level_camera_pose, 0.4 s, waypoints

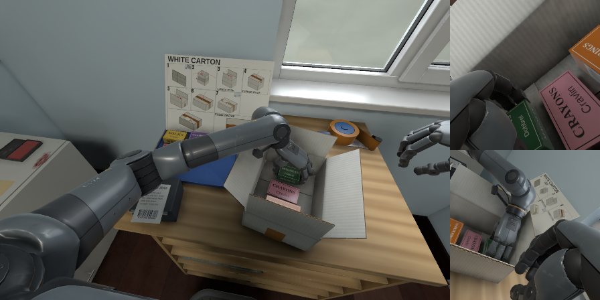R 400 317 244, -13 98 13, -73 -18 66, 14, tips 17 32 123, 25 61 125, 6 62 124, -14 62 121. L 214 526 361, 5 100 3, -92 3 39, 64, tips 17 -6 124, 27 -87 125, 6 -87 125, -16 -87 121. Base. Camera 559, 0 74 67, 100 0 0
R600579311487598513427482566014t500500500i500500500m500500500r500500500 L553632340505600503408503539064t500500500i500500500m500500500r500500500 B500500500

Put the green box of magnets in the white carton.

Rt499499501m500500501 L554633340505600503408503539049t502479498i499511500m500507500r500503500
